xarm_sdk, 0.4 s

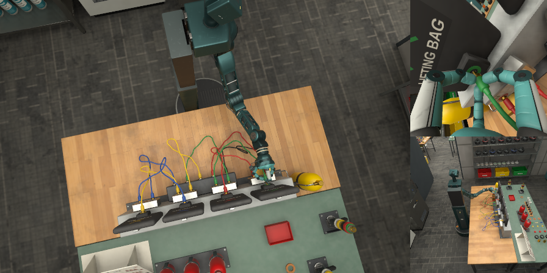R 180 -692 258, -2 -88 -48, 0 48 -88, 15, tips 0 -14 134, 14 8 134, -15 9 135. Base. Camera -122 -563 1482, 3 14 -99, 98 -22 0
arm.set_servo_cartesian([180.1, -691.8, 258.1, -118.6, -0.2, 179.1])
arm.set_gripper_position(87)
arm.move_thumb(0.0, -13.8, 134.1)
arm.move_index(14.5, 8.4, 134.5)
arm.move_middle(-14.8, 8.5, 134.5)
base.move(0.0, 0.0, 0.0)

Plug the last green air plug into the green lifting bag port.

arm.set_servo_cartesian([180.8, -694.2, 262.1, -114.2, -0.2, 179.1])
arm.set_gripper_position(1)
arm.move_thumb(0.0, -10.8, 131.1)
arm.move_index(3.5, 2.4, 127.5)
arm.move_middle(-3.8, 2.5, 127.5)
